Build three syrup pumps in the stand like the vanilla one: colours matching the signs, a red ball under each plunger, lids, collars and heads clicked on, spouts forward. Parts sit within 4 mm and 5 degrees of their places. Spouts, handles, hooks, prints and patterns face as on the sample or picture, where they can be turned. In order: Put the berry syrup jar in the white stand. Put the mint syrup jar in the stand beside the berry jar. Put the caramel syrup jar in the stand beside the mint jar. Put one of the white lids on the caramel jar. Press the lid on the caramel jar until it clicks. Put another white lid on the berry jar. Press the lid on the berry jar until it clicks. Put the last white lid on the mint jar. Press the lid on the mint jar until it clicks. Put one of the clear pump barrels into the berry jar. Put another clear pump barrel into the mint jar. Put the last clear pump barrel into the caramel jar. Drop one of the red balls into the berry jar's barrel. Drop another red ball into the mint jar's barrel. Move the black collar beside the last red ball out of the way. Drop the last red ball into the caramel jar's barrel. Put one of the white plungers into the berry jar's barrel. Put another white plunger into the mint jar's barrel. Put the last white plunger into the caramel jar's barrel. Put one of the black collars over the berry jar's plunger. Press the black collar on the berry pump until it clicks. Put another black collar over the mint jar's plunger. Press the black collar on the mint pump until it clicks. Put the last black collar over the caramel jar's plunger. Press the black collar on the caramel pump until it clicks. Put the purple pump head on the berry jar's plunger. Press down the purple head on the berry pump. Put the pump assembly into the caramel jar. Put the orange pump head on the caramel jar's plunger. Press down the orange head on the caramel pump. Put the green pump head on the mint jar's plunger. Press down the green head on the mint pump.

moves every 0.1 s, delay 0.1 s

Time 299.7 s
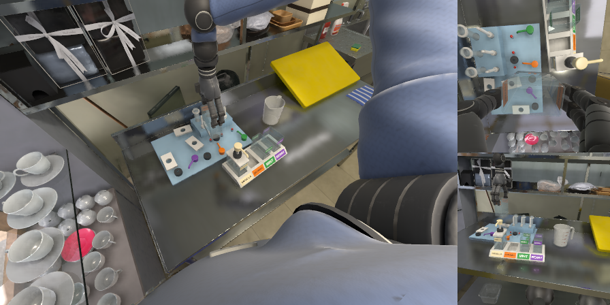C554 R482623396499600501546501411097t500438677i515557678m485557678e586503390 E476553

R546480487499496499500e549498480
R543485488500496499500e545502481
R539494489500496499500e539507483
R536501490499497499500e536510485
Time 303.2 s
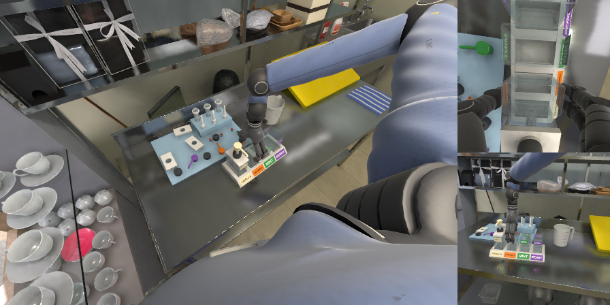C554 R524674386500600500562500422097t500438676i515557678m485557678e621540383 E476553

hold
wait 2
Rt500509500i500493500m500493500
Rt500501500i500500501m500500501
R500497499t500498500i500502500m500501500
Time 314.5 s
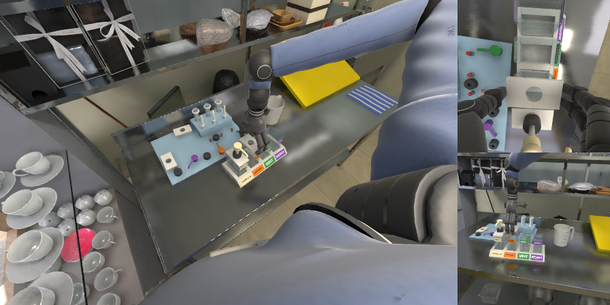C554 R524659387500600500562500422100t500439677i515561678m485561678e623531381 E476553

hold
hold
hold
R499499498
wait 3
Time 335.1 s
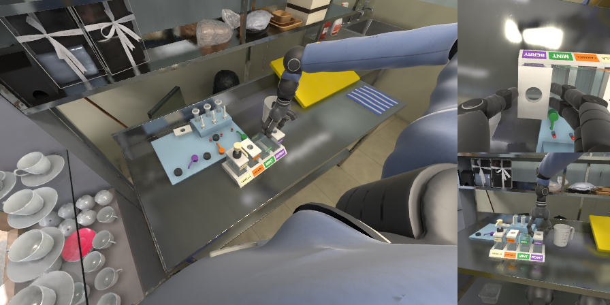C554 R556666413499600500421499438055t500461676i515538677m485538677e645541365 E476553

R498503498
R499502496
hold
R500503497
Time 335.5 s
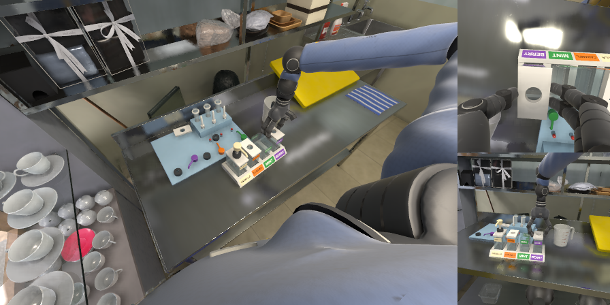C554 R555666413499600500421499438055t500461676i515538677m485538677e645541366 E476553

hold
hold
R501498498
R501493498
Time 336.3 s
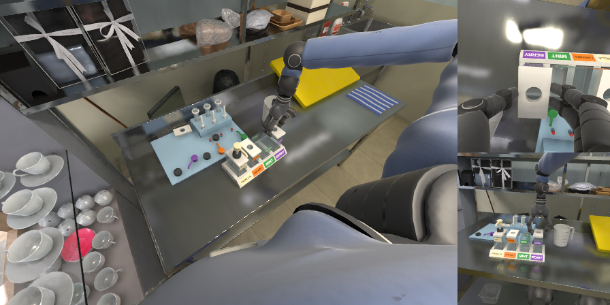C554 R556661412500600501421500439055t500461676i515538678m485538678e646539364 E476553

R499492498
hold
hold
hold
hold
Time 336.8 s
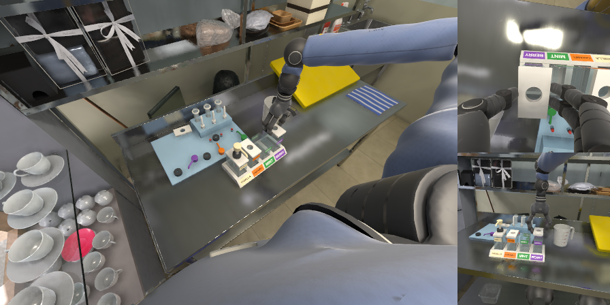C554 R556660412500600500421500439055t500461676i515538678m485538678e646539364 E476553

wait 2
R500503499
R500508499
R500512499
R500512499
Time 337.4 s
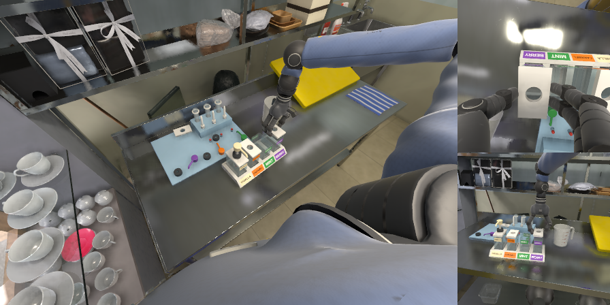C554 R556662413500600500421500439055t500461676i515538678m485538678e646539364 E476553

R500510499
R499507499
R499505499
R500504499
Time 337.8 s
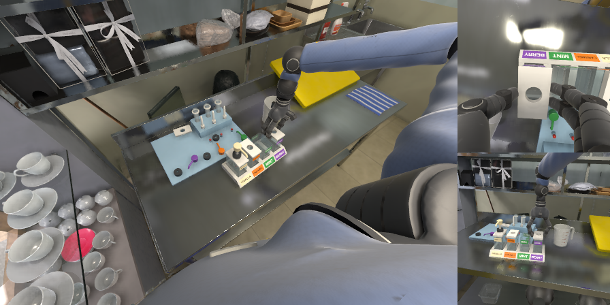C554 R556666413500600500421500438055t500461676i515538678m485538678e645541365 E476553

R500504499
hold
hold
hold
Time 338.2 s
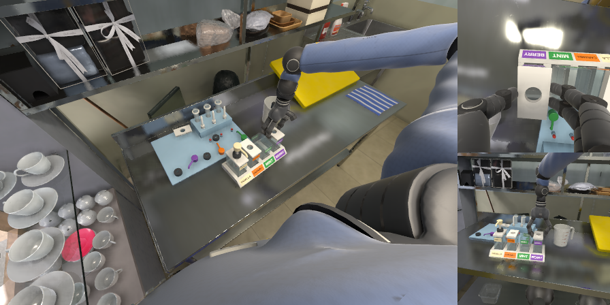C554 R556667413499600500421499438055t500460676i515537677m485537677e645541366 E476553

R499503500
R498503501
R497503500
R497503498
R498503496
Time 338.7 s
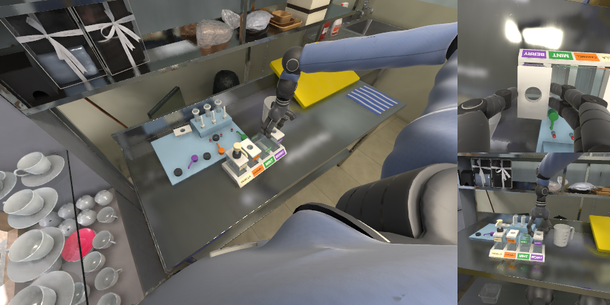C554 R555667414499600500421499438055t500460676i515537677m485537677e644541366 E476553

R500503495
R502503496
R504503497
R505503498
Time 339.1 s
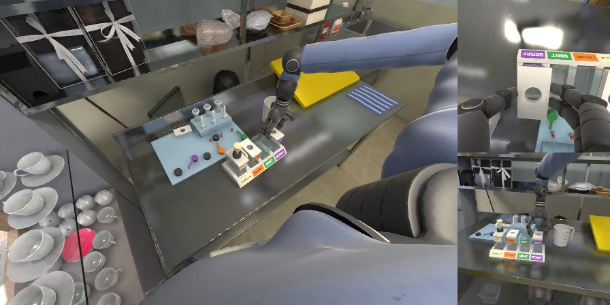C554 R555667413499600500421499438055t500460676i515537677m485537677e645542365 E476553

R505503500
R503503501
R500503502
R498503502
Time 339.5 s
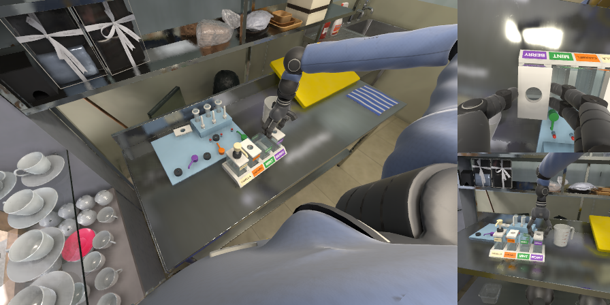C554 R556667413499600500421499438055t500461676i515538677m485538677e646542365 E476553

R497503501
R498503498
R500503497
R500503497
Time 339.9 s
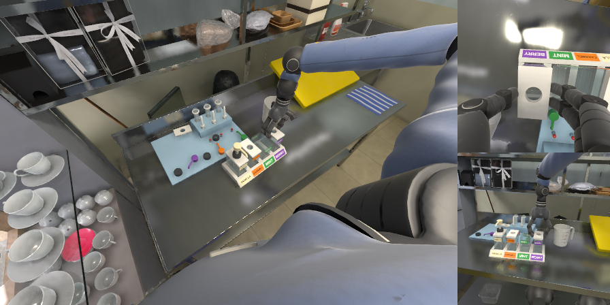C554 R556667414499600500421499438055t500461676i515538677m485538677e645542366 E476553

R500503497
hold
hold
R500498498
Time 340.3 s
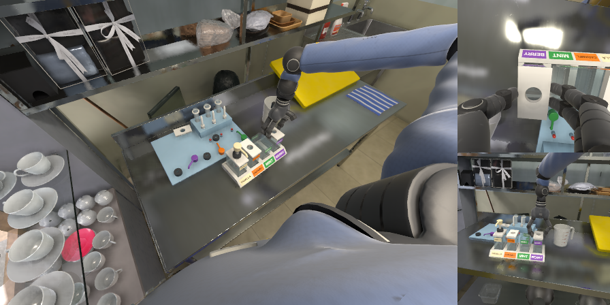C554 R556667413499600500421499438055t500461676i515538677m485538677e645542365 E476553

R500493498
R500487498e500494499
R500483498
R499484498
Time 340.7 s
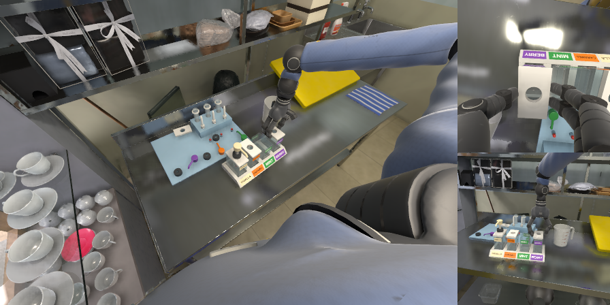C554 R556664413500600500421500439055t500461676i515538678m485538678e645541364 E476553

R499488498
R499493498
R499496498
hold
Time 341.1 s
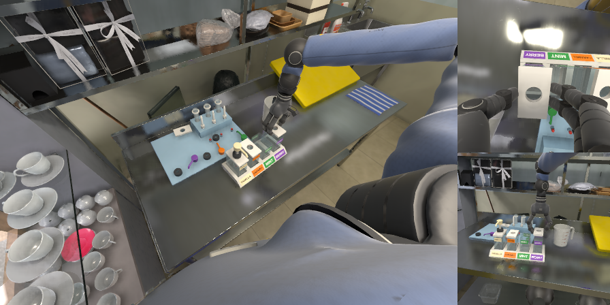C554 R556660413500600501421500439055t500461676i515538678m485538678e646539364 E476553

hold
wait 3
R500503499
R500508499
R500512499
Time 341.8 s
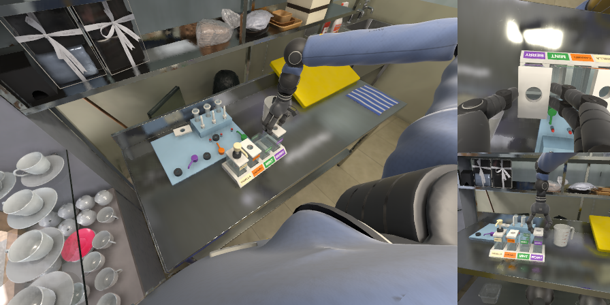C554 R556660413500600500421500439055t500461676i515538678m485538678e646539364 E476553

R500512499
R500509499
R499507499
R499505499
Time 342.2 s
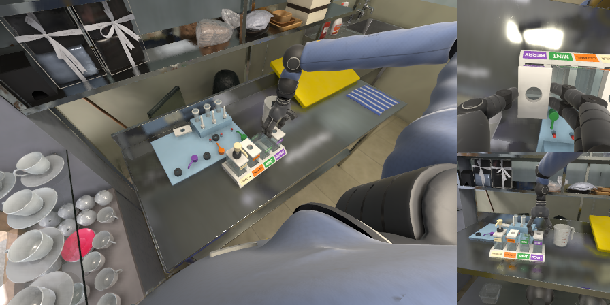C554 R556665413500600500421500439055t500461676i515538678m485538678e645541365 E476553

R499504498
hold
hold
hold
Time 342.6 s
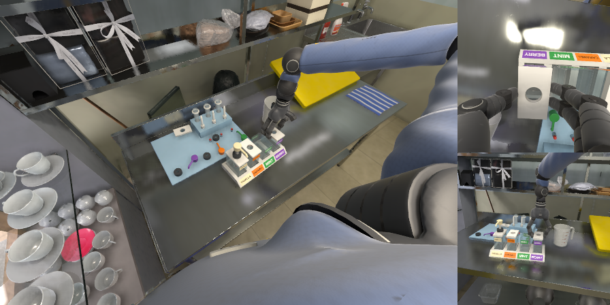C554 R556667413500600501421500439055t500461676i515538678m485538678e645542365 E476553

Rt500506499i500496500m500496500
R500500499t500502500i500499500m500499500
R500499499t500499500i500501500m500501500
R500498498t500498500i500502500m500502500
R499495498t500498500
R499492498
R499486498
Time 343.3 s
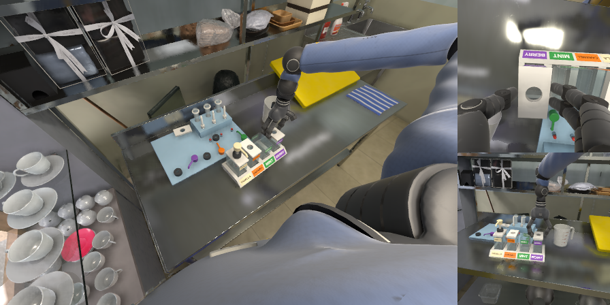C554 R556666413500600500421500439059t500459676i515540678m485540678e645541365 E476553

R499483498
R499485498e501493498
R500491499t500499500i500501500e499495500
R499495499
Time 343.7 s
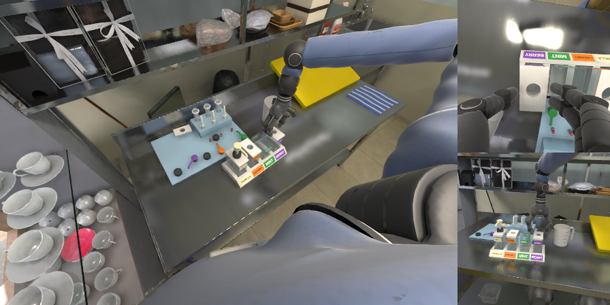C554 R556661413500600501421500439059t500459676i515540678m485540678e646539364 E476553

hold
Rt500499501
hold
Rt500504500i500496500m500496500
Rt500512500i500488500m500488500
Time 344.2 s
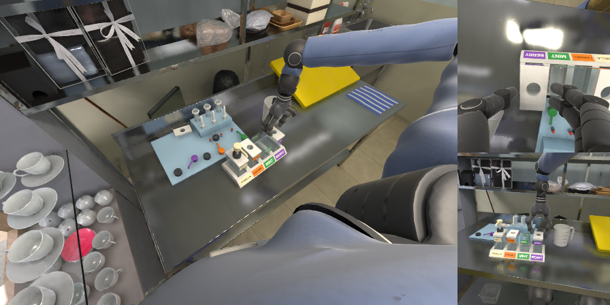C554 R556661413500600500421500439061t500457677i515541678m485540678e646539364 E476553

R500499499t500512500i500488500m500488500
R500500499t500512500i500488500m500488500
R500501498t500502500i500498500m500498500
R499501498t500510497i500493498m500493498
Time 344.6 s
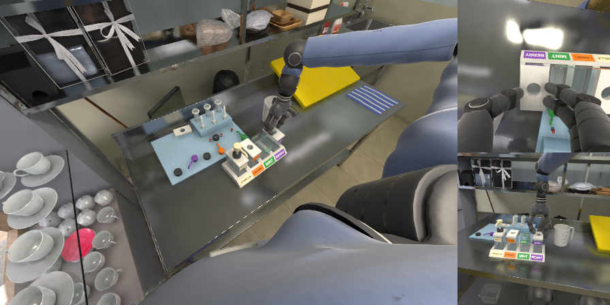C554 R556661413500600500421500439035t500471677i515528678m485528678e646539364 E476553

Rt500505500i500495500m500495500
R499500499t500509498i500493499m500493499
Rt500500501i500500501m500499501
R500500499t500504499i500497499m500497499
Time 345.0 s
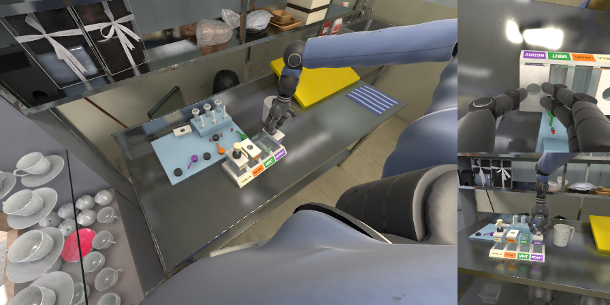C554 R556662413500600500421500439022t500478675i515522677m485522677e646539364 E476553

R500500499t500511497i500491498m500492498
R499501498t500501500i500498500m500498500
Rt500495502i500502501m500503501
R499501499
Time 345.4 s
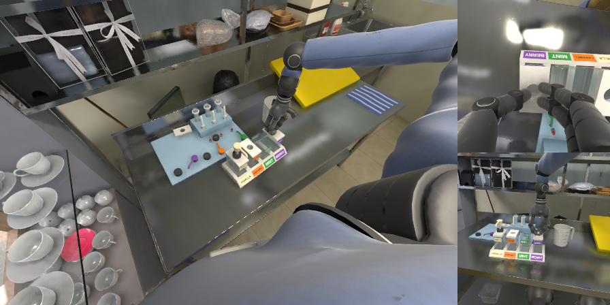C554 R556663413500600500421500439013t500483674i515518677m485518677e645540364 E476553

R499502499
R500505499t500496501i500503501m500502501
R500508499
R500511499t500495502i500504502m500503502
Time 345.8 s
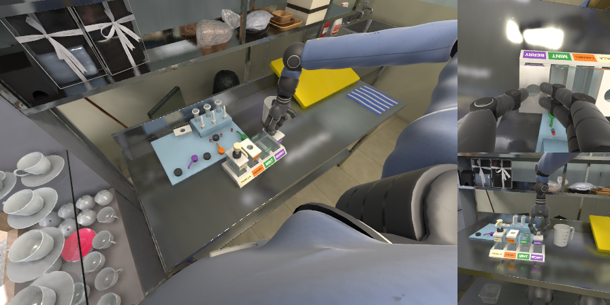C554 R556663413500600501421500438019t500479675i515520677m485521677e645540365 E476553

R500514499i500505502
R500515499t500495502m500504502
R500516499t500494503i500506503
Ri500507503m500505503
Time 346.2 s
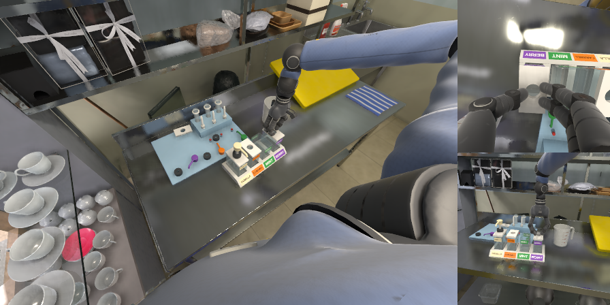C554 R556664414500600501421501438019t500478675i515519676m485520677e645540367 E476553

Rt500494503i500508503m500506503
Rt500493503m500507503
Rt500493504i500509504
Rt500492504i500510504m500507503
R500512499m500508504
R500509499t500491504i500510504
R499507499t500490504i500511504m500508504
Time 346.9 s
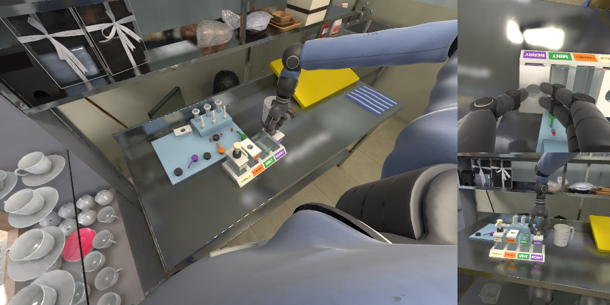C554 R556663414501600501421501438019t500479676i515520677m485521677e645540367 E476553

R499506499i500511504m500509503
R498505500t500489504i500511504m500509503
R497506501t500489504m500509503
R496506501t500489503i500510503
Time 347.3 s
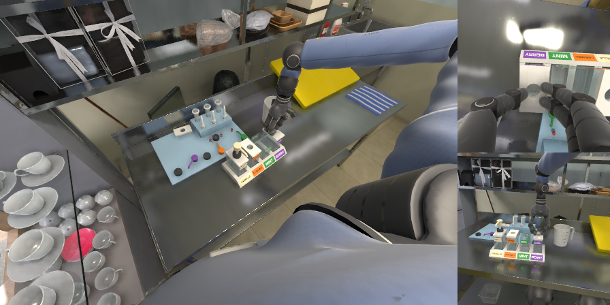C554 R556663414500600500421500438022t500478677i515522678m485522678e645540366 E476553

R496507501m500507502
R497508501
R498510500t500492501
R500513499t500494501m500505501
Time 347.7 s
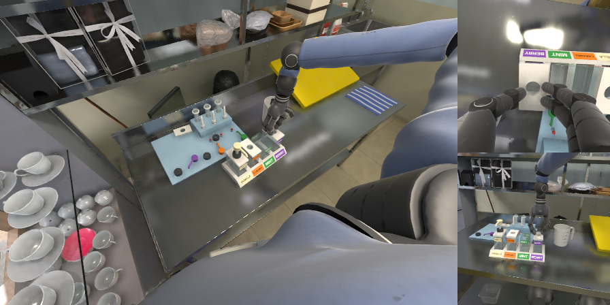C554 R555663415501600500421501439028t500474678i515524679m485524679e643540367 E476553

R501516498i500506502m500504501
R503518497t500504499i500506502
R503519497t500508497i500499500m500499500
Rt500514496i500494499m500494499
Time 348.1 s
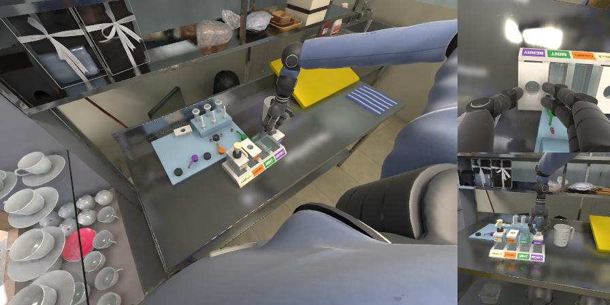C554 R555663415499600500421499438034t500469678i515525678m485525678e644541367 E476553

R502519497t500519493i500488497m500488497
Rt500527490i500482495m500482495
Rt500529489i500481495m500481495
R501516496
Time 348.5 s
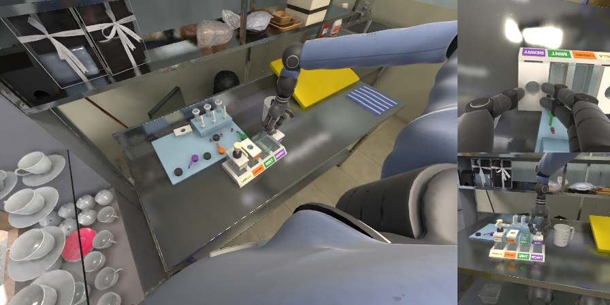C554 R555664416499600500421500438024t500473676i515519675m485519675e645541367 E476553

R501512496
R501508496
R501506496
R500504497
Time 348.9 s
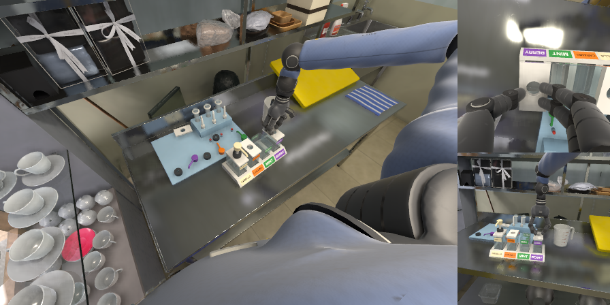C554 R555664415500600501421500438023t500473676i515519675m485519675e645541367 E476553

R499504498t500524491i500488497m500487497e497498502
R497504499t500522492m500488497
R496504499t500521492i500489497m500489497
R496505501t500520493i500491497m500490497
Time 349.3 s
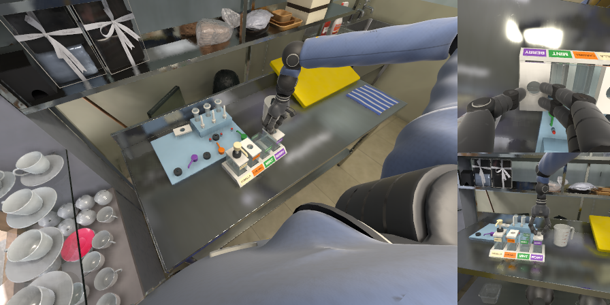C554 R555662415499600500421500438023t500474676i515519676m485519676e644539366 E476553

R497506501t500518494i500492498m500492498
R497508500t500517494i500493498m500493498
R498511499t500516495i500494499
R499515498m500494499
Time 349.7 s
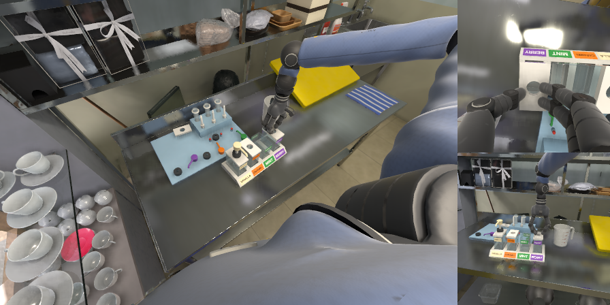C554 R554663415500600500421500438023t500473677i515519676m485519676e643538368 E476553

R499518498
R499520498i500494499
Rt500518494i500493499m500493499
R500520499t500520494m500492499
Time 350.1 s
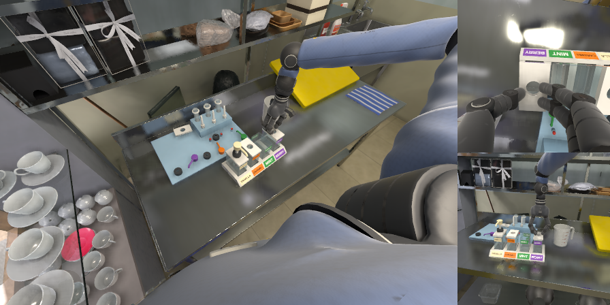C553 R555663416501600501421501438023t500473677i515518675m485518675e643539369 E476553

Rt500521493i500492499
Rt500522492i500491498m500491498
R499518499t500520493i500492499m500492499
R499510499t500517495i500494500m500494500
R499500499t500516495i500496500m500495500
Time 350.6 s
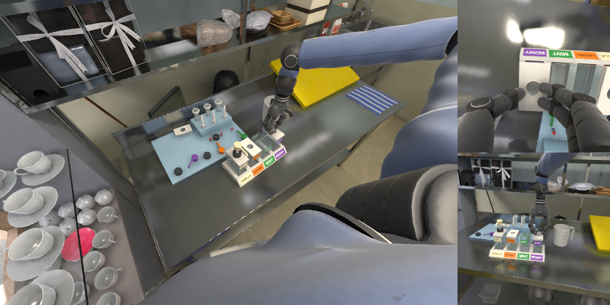C553 R555663416501600501421501438023t500473676i515518675m485518675e643539369 E476553

R499496499t500514496i500497500m500496500
R499493498t500511497i500498500m500498500
Rt500507498i500499500m500499500
R499496496t500499500i500501500m500504501
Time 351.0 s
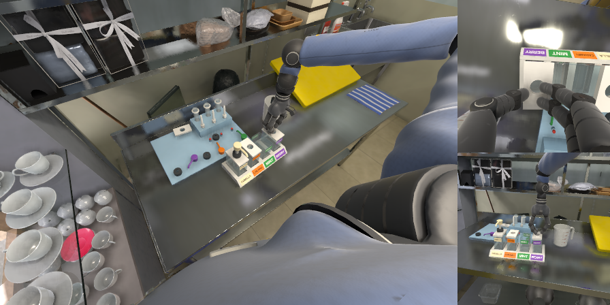C554 R555661414500600500421500438013t500482674i515518676m485517676e644539365 E476553

Rt500491503i500506502m500508502
Ri500506502
Rt500495501m500504501
Rt500499500
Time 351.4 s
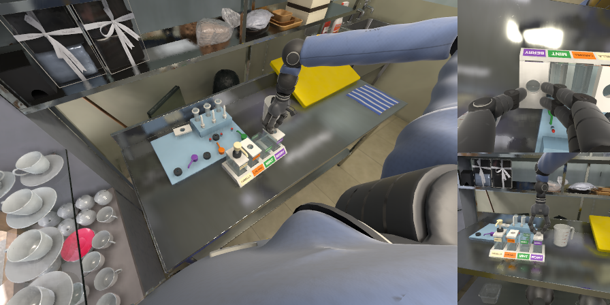C554 R555661414500600500421500439027t500474677i515523678m485523678e644539366 E476553

hold
R499500499
hold
hold
hold
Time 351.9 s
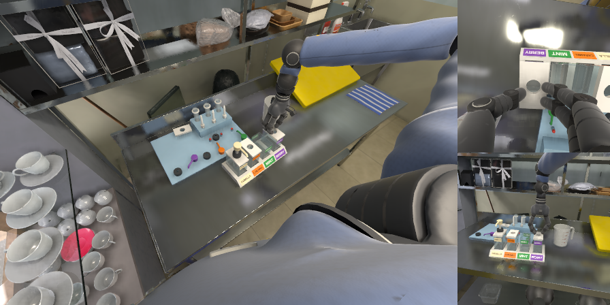C554 R555661414500600500421500439027t500474677i515524678m485524678e644539366 E476553

R499492499t500497500i500504500m500504500
R497485499
R489478500i500503500e493492505
R478477502500499500500e485487512
R462479506500496500500
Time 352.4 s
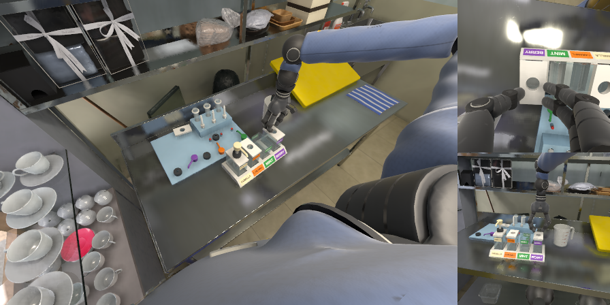C554 R553657414500600500421500439033t500472677i515527678m485527678e644537366 E476553

R451485508500493500500
R445490509500490499500
R444495509500488500500e453490531
R444497509500487500500
